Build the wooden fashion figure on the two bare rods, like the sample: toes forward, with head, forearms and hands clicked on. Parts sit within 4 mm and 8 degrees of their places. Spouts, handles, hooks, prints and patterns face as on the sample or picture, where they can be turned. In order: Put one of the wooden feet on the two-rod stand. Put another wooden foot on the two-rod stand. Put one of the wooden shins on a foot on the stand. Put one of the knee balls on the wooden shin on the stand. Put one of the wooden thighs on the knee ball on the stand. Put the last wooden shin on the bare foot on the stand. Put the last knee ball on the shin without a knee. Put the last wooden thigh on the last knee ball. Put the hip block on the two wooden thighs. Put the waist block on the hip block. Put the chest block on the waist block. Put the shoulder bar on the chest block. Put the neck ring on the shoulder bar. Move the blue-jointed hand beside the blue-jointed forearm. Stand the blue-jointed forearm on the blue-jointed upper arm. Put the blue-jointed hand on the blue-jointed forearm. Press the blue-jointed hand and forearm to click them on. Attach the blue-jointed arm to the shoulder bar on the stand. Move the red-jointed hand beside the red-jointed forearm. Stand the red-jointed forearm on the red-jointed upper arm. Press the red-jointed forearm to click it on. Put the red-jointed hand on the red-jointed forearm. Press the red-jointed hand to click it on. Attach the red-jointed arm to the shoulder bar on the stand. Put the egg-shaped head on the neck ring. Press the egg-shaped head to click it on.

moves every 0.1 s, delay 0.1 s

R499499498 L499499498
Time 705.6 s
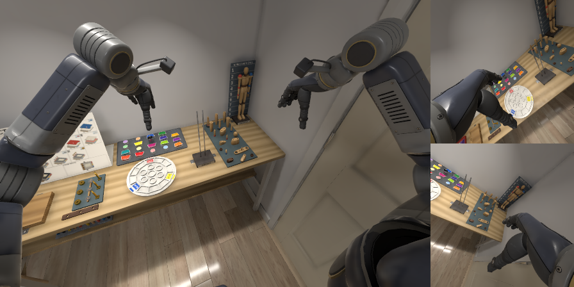C543 R558570358500600500479500598096t515488623i521606624m504606625r487607622l472604602e612566293 L449573360500600500522500402096t515512623i521394624m504394625r487393622l472396602e403563292

R499497498 L499497498
R499491499e499492501 L499491499e501492500
R499483499e499483501 L500483499e500484500
R499476498e499477501 L500477498e500477500
R500472497e499474502 L499473498e501475500
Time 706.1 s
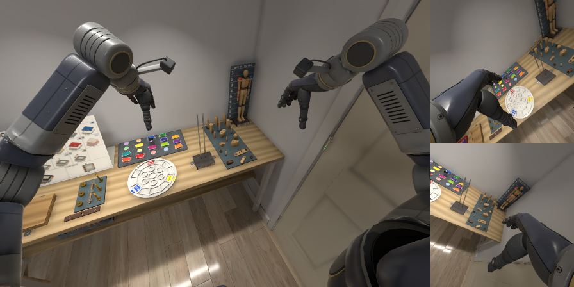C543 R558570358500600500479500598096t515488623i521606624m504606625r487607622l472604602e611567293 L449573360500600500522500402096t515512623i521394624m504394625r487393622l472396602e403565292

R499471498e499473502 L499471498e501474501
R499473499e499475502 L499473498e501476501
R499477499e499478502 L499477499e501479500
R499480499e499481501 L499480499e501480500
R499481499e499481501 L500481498e500481500
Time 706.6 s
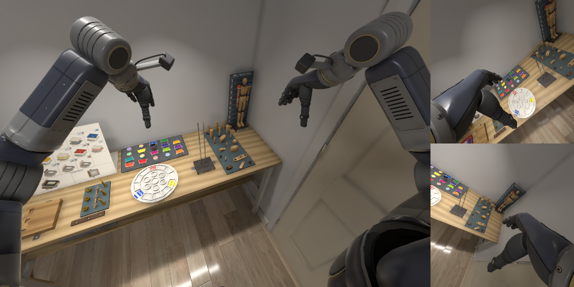C543 R558568358500600500479500598096t515488623i521606624m504606625r487607622l472604602e611566293 L449571360500600500522500402096t515512623i521394624m504394625r487393622l472396602e404563292

R499484498e500483499 L499485498e499483499
R500491498e500490499 L499492498e499491500
Le500497500
hold
hold
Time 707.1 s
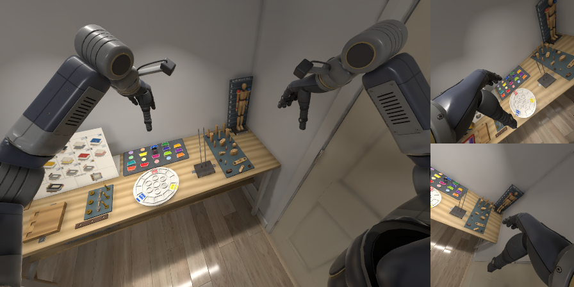C543 R558571359500600500479500598096t515488623i521606624m504606625r487607622l472604602e612566293 L449573360500600499522499402096t515512623i521394624m504394625r487393622l472396602e403564292

hold
hold
hold
R497499499501499501500
R494501500502498502500e496510505
R492502502502497503500e494515507 L499499499
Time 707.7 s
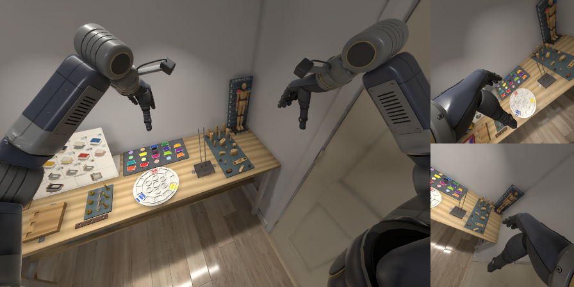C543 R558570359499600500478500598096t515488623i521606624m504606625r487607622l472604602e612567293 L449573360500600500522500402096t515512623i521394624m504394625r487393622l472396602e403564292

R490504503503496503500e492519508
R489505504504496504500e489523509
R486506504504495506500e486530509
R485507505504495507500e483532509
R485510505505495507500e480536508
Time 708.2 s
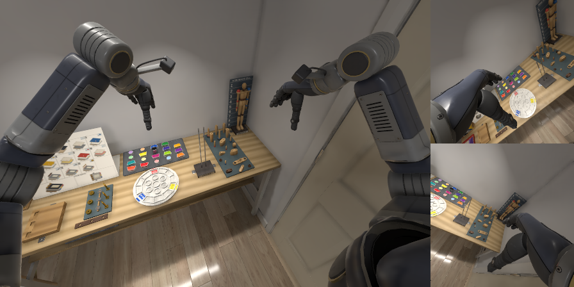C543 R552573361491599506471492595096t515488623i521606624m504606625r487607622l472604602e607578296 L449573360500600500522499402096t515512623i521394624m504394625r487393622l472396602e403563292

R485513505505496508500e477539506
R485516505504496509500e472541504
R485519504503497508500e469542501
R486523503503498508500e467542496
R488527501502499508500e465541491
